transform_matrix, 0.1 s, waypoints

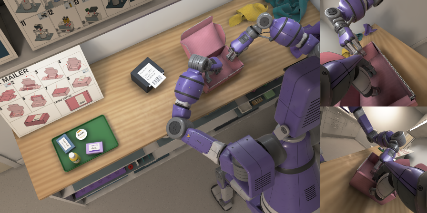R 552 -114 46, -1 18 -98, -13 97 18, 10, tips 16 36 122, 22 62 124, 6 62 122, -10 43 56. L 533 17 18, 0 1 -100, -14 99 0, 38, tips 15 -20 124, 23 -73 126, 6 -73 125, -10 -40 66. Base. Camera 42 575 1367, 32 -18 -93, -47 -89 1
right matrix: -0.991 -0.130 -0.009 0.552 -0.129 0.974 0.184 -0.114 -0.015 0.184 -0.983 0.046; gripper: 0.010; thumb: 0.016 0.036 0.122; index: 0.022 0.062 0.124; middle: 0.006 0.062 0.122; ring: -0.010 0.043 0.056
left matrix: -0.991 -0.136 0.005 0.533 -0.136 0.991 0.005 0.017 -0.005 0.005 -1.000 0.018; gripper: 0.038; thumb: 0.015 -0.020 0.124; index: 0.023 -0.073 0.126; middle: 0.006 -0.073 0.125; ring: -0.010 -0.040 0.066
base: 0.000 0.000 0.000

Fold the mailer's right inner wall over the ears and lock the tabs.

right matrix: -0.992 -0.127 -0.023 0.552 -0.129 0.979 0.160 -0.115 0.002 0.162 -0.987 0.023; gripper: 0.000; thumb: 0.016 0.045 0.121; index: 0.023 0.058 0.124; middle: 0.006 0.058 0.123
left matrix: -0.992 -0.127 -0.010 0.534 -0.127 0.991 0.035 0.020 0.006 0.036 -0.999 0.005; index: 0.024 -0.074 0.126; middle: 0.006 -0.073 0.126
base: 0.000 0.000 -0.001
